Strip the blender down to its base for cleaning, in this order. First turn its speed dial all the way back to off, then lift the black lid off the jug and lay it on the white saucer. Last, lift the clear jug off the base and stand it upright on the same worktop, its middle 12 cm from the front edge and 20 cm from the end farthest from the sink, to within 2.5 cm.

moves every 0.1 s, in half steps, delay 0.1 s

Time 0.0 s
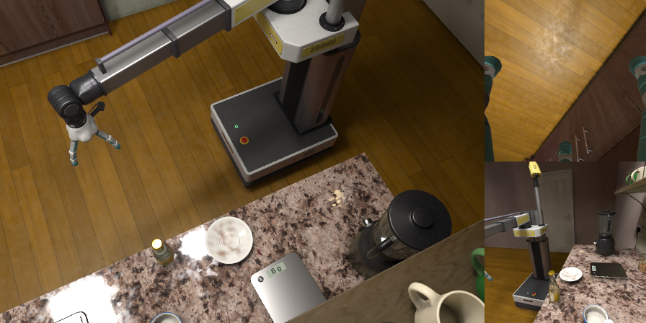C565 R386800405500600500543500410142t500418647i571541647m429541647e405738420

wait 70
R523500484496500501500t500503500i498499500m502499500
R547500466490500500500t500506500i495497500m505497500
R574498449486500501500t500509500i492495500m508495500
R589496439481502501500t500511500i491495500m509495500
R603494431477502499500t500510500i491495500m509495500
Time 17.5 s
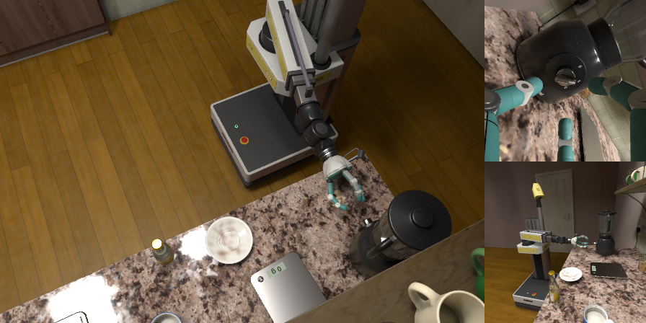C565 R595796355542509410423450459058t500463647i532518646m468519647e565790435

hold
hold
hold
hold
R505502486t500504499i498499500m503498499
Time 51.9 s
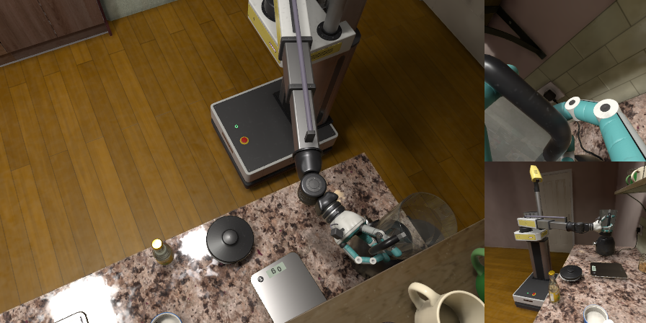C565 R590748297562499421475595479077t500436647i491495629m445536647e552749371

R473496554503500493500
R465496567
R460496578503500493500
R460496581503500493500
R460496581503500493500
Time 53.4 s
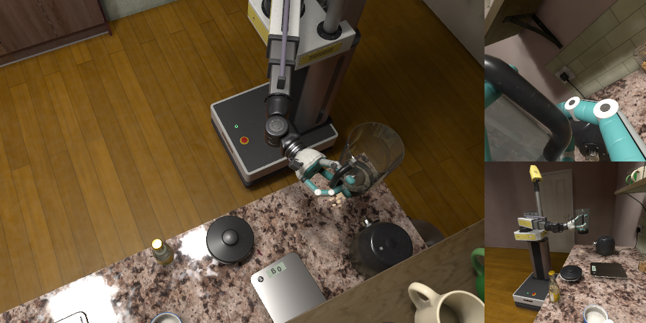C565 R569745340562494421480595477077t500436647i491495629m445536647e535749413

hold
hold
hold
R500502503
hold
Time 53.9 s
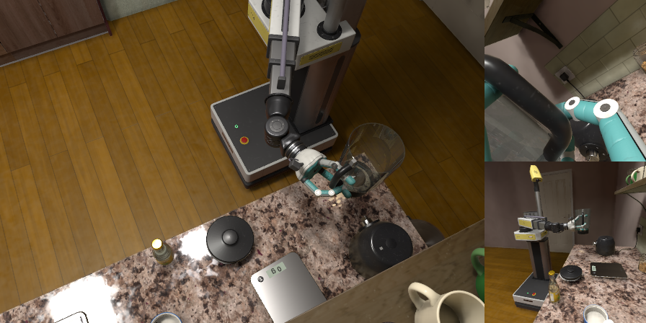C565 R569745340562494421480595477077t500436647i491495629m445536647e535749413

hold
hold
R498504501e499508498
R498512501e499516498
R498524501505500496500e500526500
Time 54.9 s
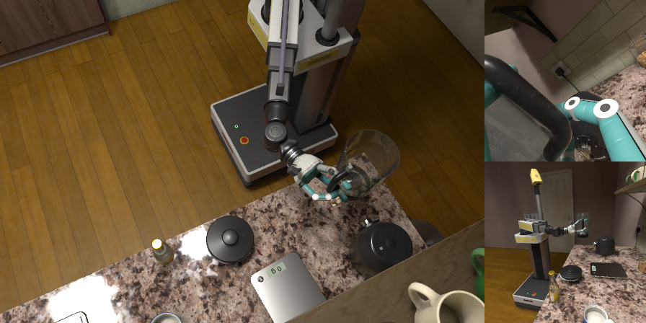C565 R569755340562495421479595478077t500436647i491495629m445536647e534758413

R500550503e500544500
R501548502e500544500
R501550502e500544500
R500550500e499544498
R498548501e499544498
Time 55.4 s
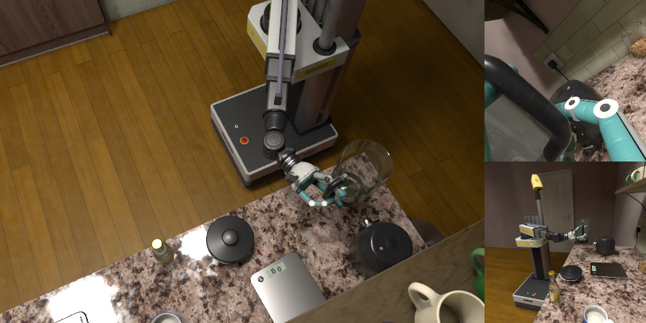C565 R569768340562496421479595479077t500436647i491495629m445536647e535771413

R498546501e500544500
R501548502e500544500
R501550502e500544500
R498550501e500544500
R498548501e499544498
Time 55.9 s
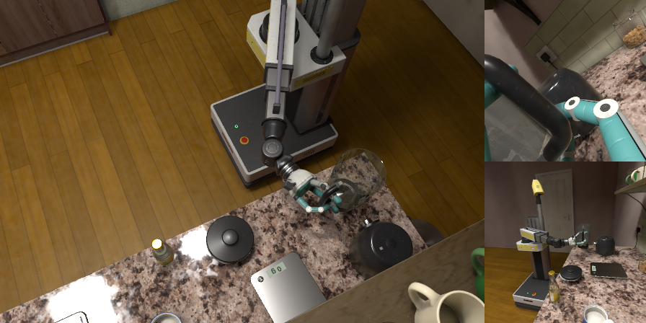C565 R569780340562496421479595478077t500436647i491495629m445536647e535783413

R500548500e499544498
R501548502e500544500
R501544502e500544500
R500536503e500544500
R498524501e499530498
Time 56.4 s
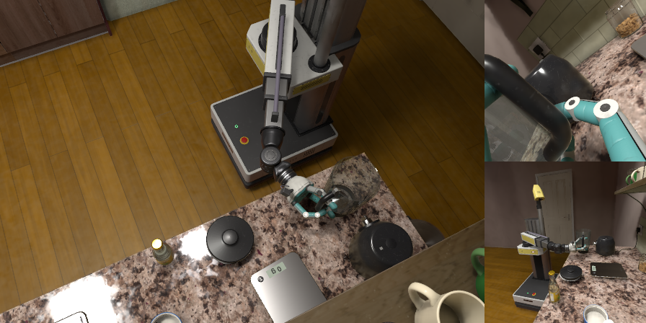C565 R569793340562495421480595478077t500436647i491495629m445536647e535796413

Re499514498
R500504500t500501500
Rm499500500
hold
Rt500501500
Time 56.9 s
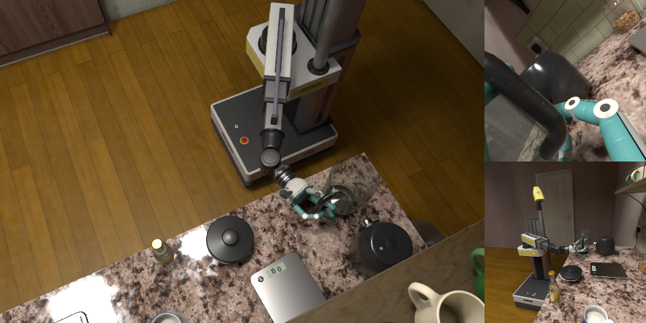C565 R569796340561495421481596479079t500433646i491495629m443533647e535799413

R500502500497500502500t500500501i504502506
Rt500500501i511506510
Rt500501500i511507510
Rt500501500i511507508
Ri511506506
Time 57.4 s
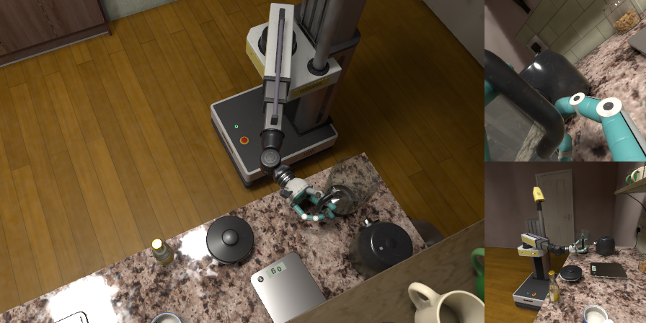C565 R569796340561495421480595478074t500432647i499499637m443533647e535799413

Ri510506505
Ri510505504
Ri510506503
Ri509505502
Ri509505502
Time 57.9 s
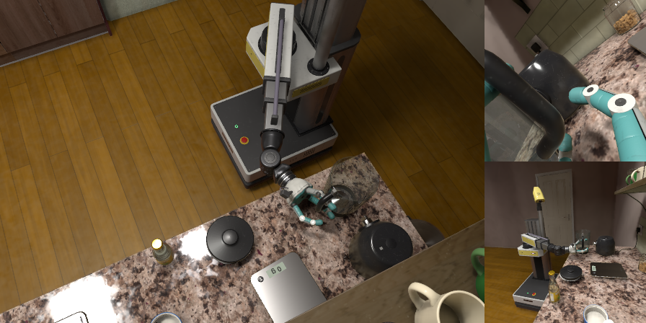C565 R569796340561495421480595478083t500432647i513508644m443533647e535799413

Ri510506501
Ri510506501
Ri510506501
Ri510506501
Ri510506500
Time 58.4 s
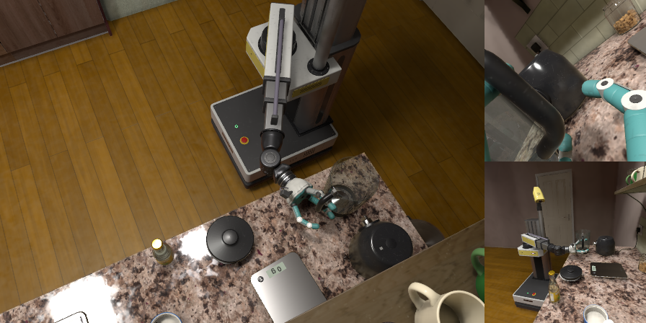C565 R569796340561495421480595478094t500432647i527516646m443533647e535799413

R499500498i509505500
R499498498
R499498498
hold
hold
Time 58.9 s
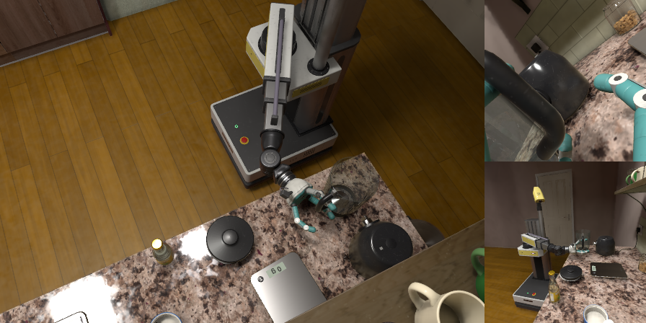C565 R569796340561494421480595478102t500432647i538522647m443533647e535799413

R498500501495500504500
R498498501491500509500
R497498500489502513500
R495496504487502517500
R482494520486500515500
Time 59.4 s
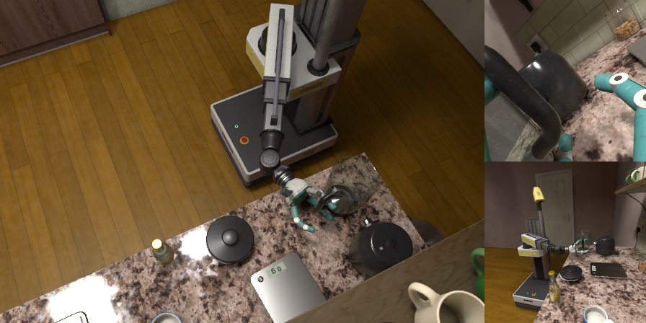C565 R569796340561494421473592472102t500432647i538522647m443533647e534800413

R468494538487500512500
R455496550492502506500
R445494550496502501500
R434484525492506496500
R429474494489510491500
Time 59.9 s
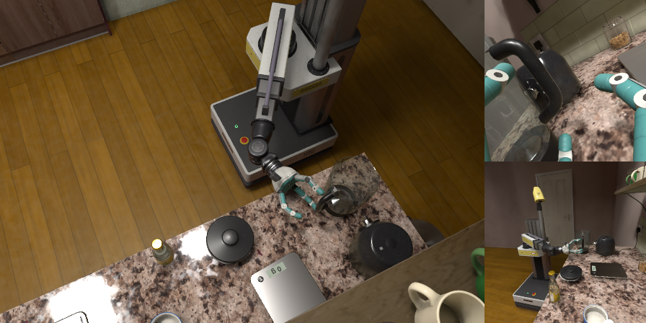C565 R558794350560491421466587465102t500432647i538522647m443533647e527799423

R430468474487510489500
R431466469486510491500
R437466471487512492500
R445470475490510493500
R457476482491508494500
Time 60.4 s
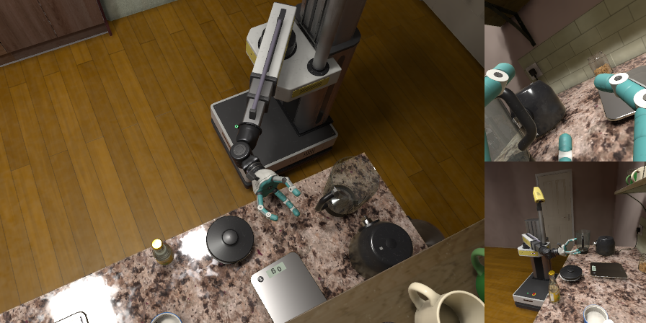C565 R540786344551477417469585457102t500432647i538522647m443533647e516800419

R468484486492506496500
R485492493
hold
R500498500
hold
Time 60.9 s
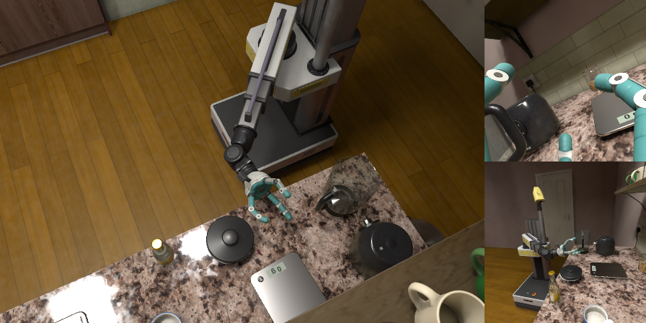C565 R534783342548472417470584455102t500432647i538522647m443533647e512800416

hold
hold
hold
hold
hold
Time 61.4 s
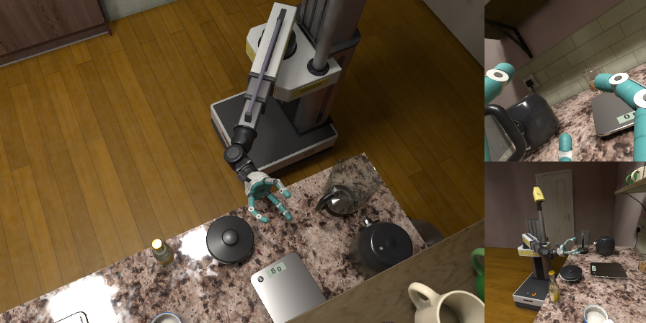C565 R534783341548472417470584455102t500432647i538522647m443533647e512800416

done
